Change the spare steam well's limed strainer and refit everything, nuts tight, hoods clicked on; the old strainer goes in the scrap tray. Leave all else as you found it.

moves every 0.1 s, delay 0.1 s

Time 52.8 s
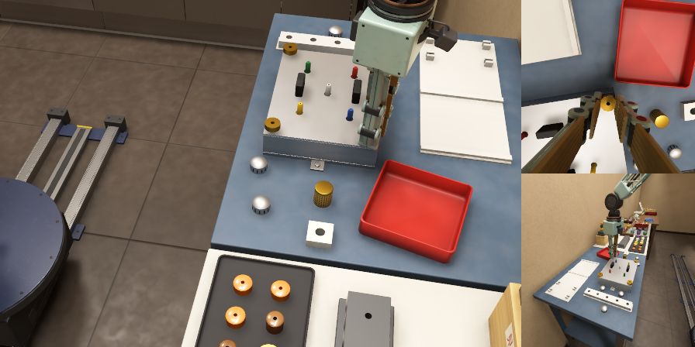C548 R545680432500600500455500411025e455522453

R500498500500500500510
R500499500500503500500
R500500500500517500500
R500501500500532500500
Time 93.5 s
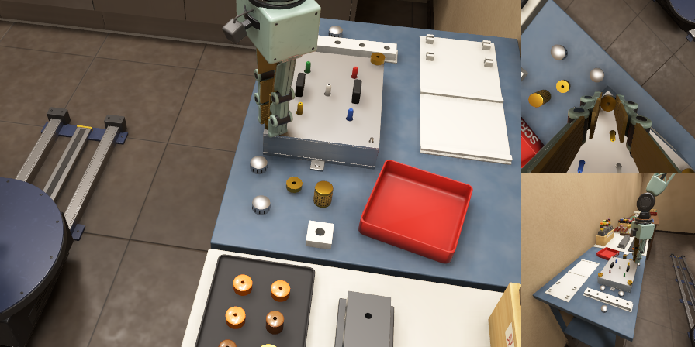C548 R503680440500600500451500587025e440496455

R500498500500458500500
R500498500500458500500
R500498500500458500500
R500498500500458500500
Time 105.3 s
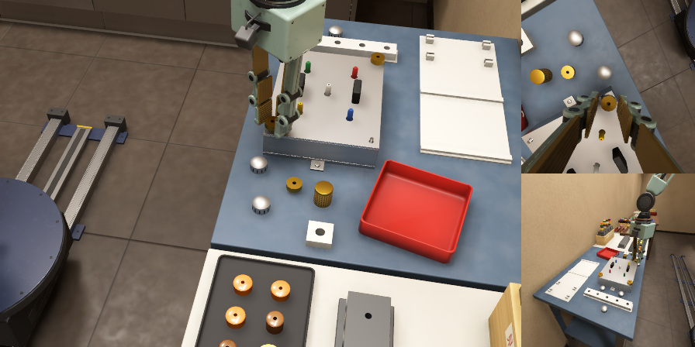C548 R503679440500600500436500577035e440496455

R500500500500541500500
R500500500500542500500
R500500500500541500500
R500500500500541500500
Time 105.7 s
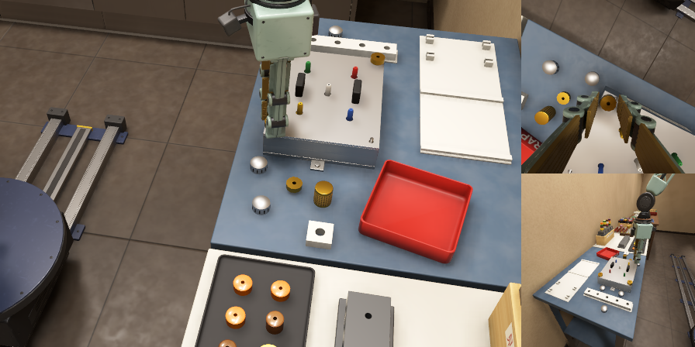C548 R503680440500600500492500600035e440496455

R500500500500541500500
R500500500500541500500
R500500500500541500500
R500500500500541500500
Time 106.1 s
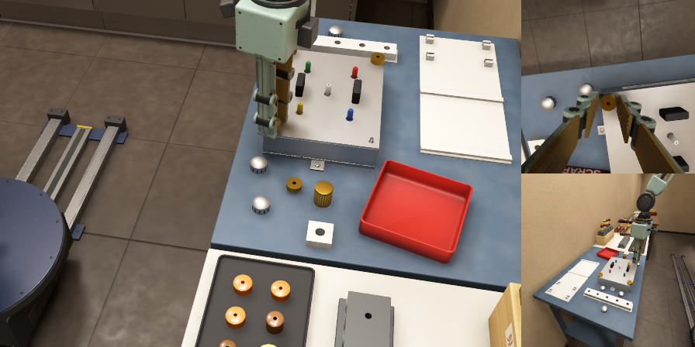C548 R503680440500600500549500587035e440496455

R500500500500541500500
R500500500500541500500
R500500500500541500500
R500500500500541500500
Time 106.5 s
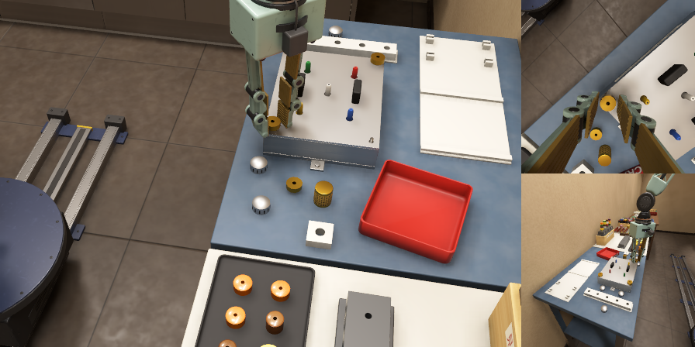C548 R503680440500600500590500543035e440496455

R500500500500541500500
R500500500500542500500
R500500500500541500500
R500500500500541500500
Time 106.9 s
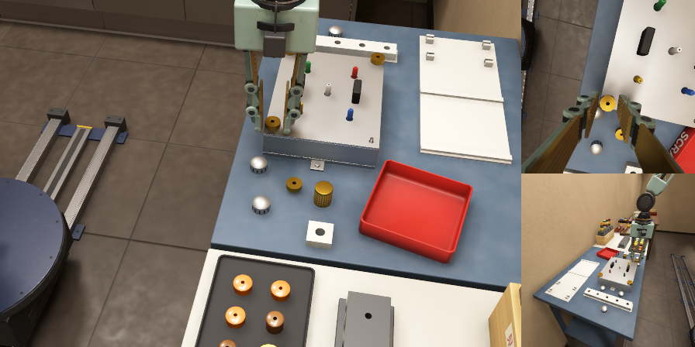C548 R503680440500600500597500477035e440496455

R500500500500541500500
R500500500500541500500
R500500500500541500500
R500500500500541500500
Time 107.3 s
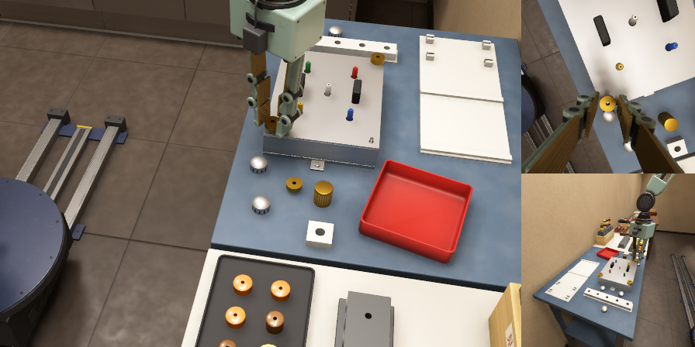C548 R503680440500600500573500431035e440496455

R500500500500541500479
R500500500500531500500
R500500501500515500500
hold
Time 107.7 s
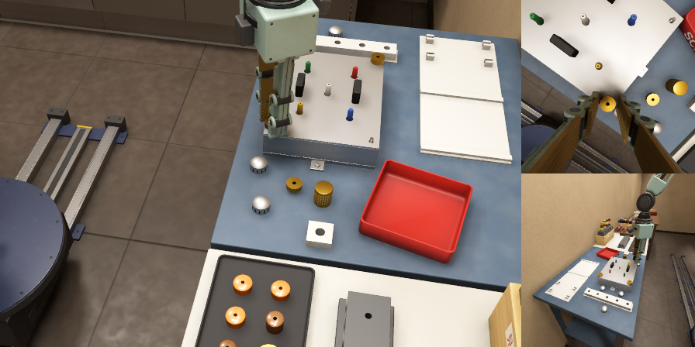C548 R503680440500600500530500405028e440496455

R500500500
hold
hold
hold
R500499500500483500500
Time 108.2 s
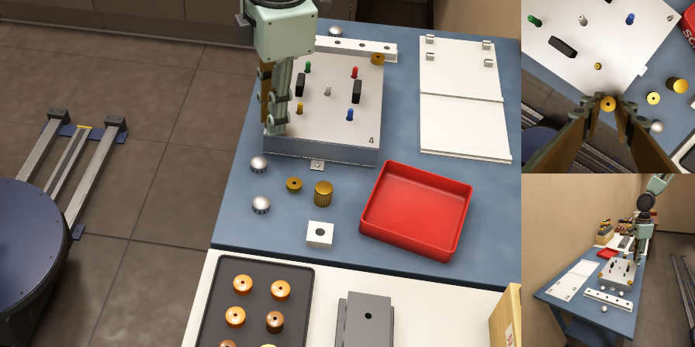C548 R503680440500600500530500405025e440496455

R500499500500466500500
R500499500500458500500
R500499500500458500500
R500499500500458500500
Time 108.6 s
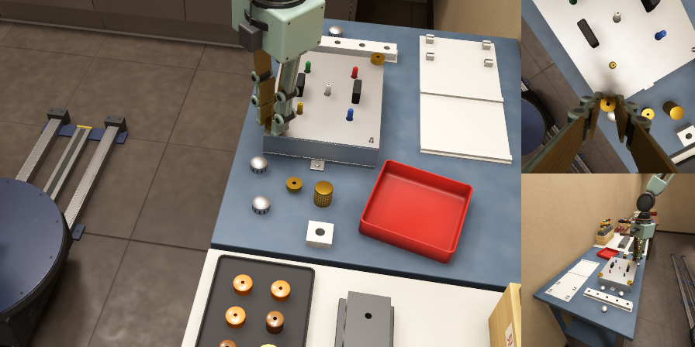C548 R503680440500600500575500434025e440496455

R500499500500458500500
R500499500500458500500
R500499500500457500500
R500499500500458500500
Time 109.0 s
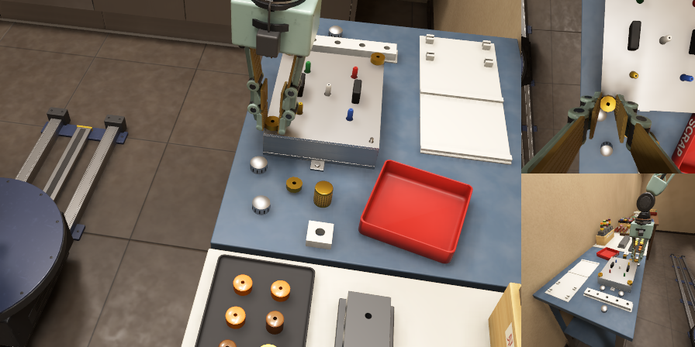C548 R503680440500600500598500482025e440496455

R500499500500458500500
R500499500500458500500
R500499500500458500500
R500499500500458500500
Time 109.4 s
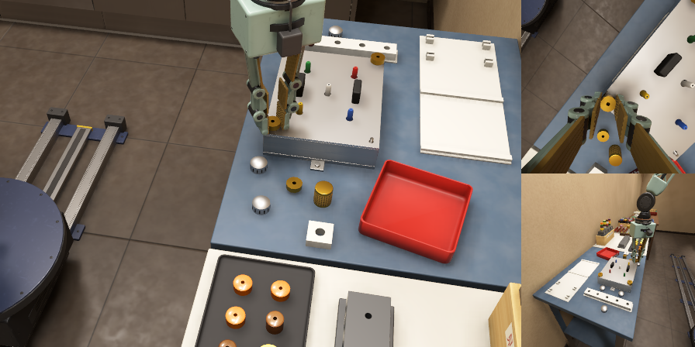C548 R503680440500600500591500542025e440496455

R500498500500457500500
R500498500500458500500
R500498500500458500500
R500498500500458500500
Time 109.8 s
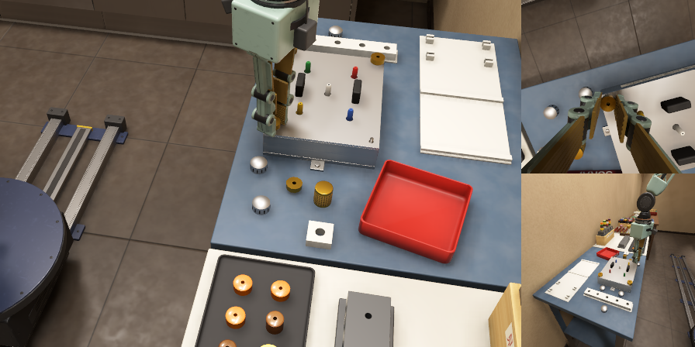C548 R502680440500600500550500587025e439496455

R500498500500458500500
R500498500500458500500
R500498500500458500500
R500498500500458500500
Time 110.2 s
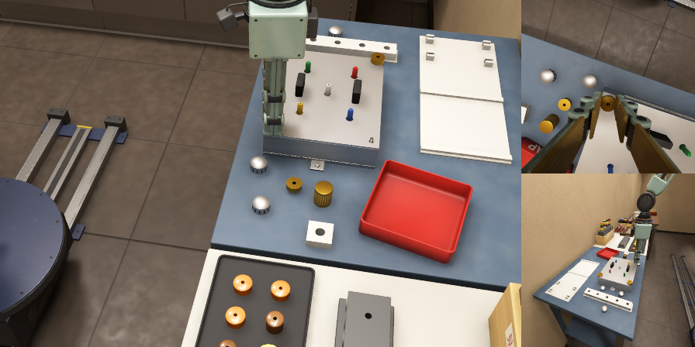C548 R502679440500600500490500600025e439496455

R500498500500458500500
R501498500500458500500
R500498500500458500500
R500498500500458500500
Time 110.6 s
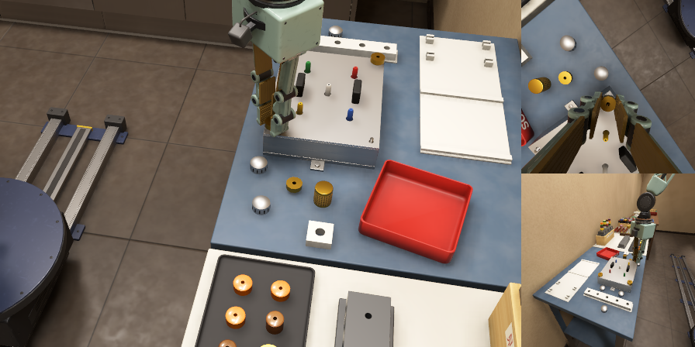C548 R503679440500600500435500576025e439496455

R500498500500458500500
R500498500500458500500
R500498500500458500500
R500497500500457500500
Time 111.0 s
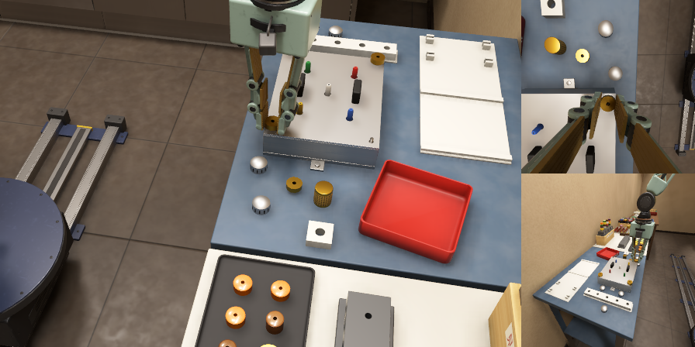C548 R503679440500600500403500524025e439496455

R500497500500457500500
R500497500500458500500
R500497500500458500500
R500497500500458500500
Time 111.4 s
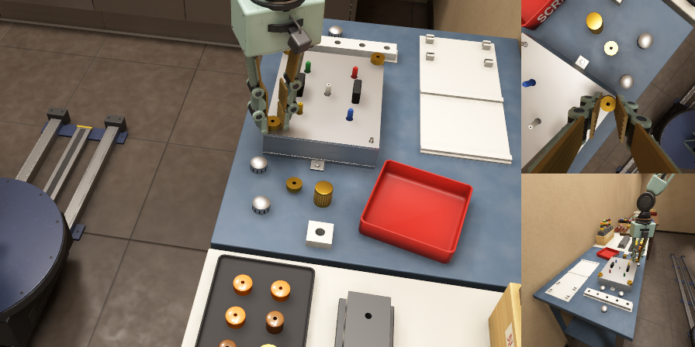C548 R503679440500600500410500456025e439496455

R500499501500458500500
R500501500500460500500
R500500500500474500500
R500500500500490500500
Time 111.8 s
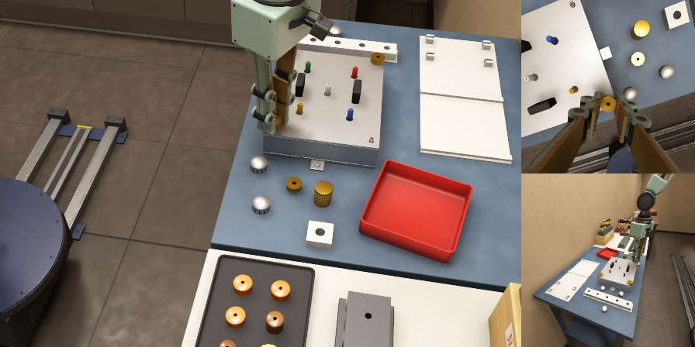C548 R503679440500600500443500418025e439496455

hold
hold
R500496500
R500492500500501500500
